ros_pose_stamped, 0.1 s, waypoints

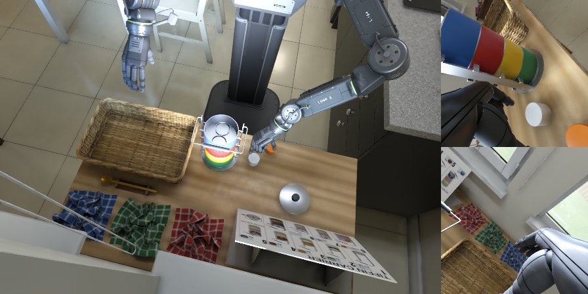R 500 -272 397, 0 0 -100, 100 0 0, 81, tips 13 -10 103, 18 89 104, 3 90 105, -11 90 102, -24 88 86. L 500 108 89, 29 20 -94, -35 93 9, 54, tips 13 7 104, 13 -82 106, 5 -37 63, -9 -33 56, -18 -33 50. Base. Camera 976 18 1069, -42 -5 -91, -22 97 4
right_pose: {position: {x: 0.4998, y: -0.2719, z: 0.3967}, orientation: {x: -0.707, y: -0.707, z: 0.001, w: 0.000}}
right_gripper: {position: 0.0806}
right_thumb: {thumb_x: 0.0125, thumb_y: -0.0104, thumb_z: 0.1033}
right_index: {index_x: 0.0178, index_y: 0.0890, index_z: 0.1043}
right_middle: {middle_x: 0.0033, middle_y: 0.0896, middle_z: 0.1053}
right_ring: {ring_x: -0.0105, ring_y: 0.0899, ring_z: 0.1022}
right_little: {little_x: -0.0237, little_y: 0.0878, little_z: 0.0858}
left_pose: {position: {x: 0.5000, y: 0.1080, z: 0.0893}, orientation: {x: -0.165, y: 0.970, z: 0.074, w: 0.163}}
left_gripper: {position: 0.0538}
left_thumb: {thumb_x: 0.0130, thumb_y: 0.0070, thumb_z: 0.1041}
left_index: {index_x: 0.0128, index_y: -0.0821, index_z: 0.1059}
left_middle: {middle_x: 0.0052, middle_y: -0.0368, middle_z: 0.0627}
left_ring: {ring_x: -0.0087, ring_y: -0.0334, ring_z: 0.0555}
left_little: {little_x: -0.0180, little_y: -0.0327, little_z: 0.0502}
base: {forward: 0.0000, left: 0.0000, turn_left: 0.000}

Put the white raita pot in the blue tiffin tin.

right_pose: {position: {x: 0.5000, y: -0.2715, z: 0.3966}, orientation: {x: -0.707, y: -0.707, z: 0.001, w: 0.000}}
left_pose: {position: {x: 0.5002, y: 0.1046, z: 0.0828}, orientation: {x: -0.165, y: 0.970, z: 0.074, w: 0.164}}
left_gripper: {position: 0.0484}
left_thumb: {thumb_x: 0.0130, thumb_y: 0.0008, thumb_z: 0.1059}
left_index: {index_x: 0.0128, index_y: -0.0805, index_z: 0.1066}
left_middle: {middle_x: 0.0052, middle_y: -0.0368, middle_z: 0.0626}
left_ring: {ring_x: -0.0089, ring_y: -0.0335, ring_z: 0.0562}
left_little: {little_x: -0.0177, little_y: -0.0327, little_z: 0.0500}
base: {forward: -0.0003, left: -0.0002, turn_left: 0.000}
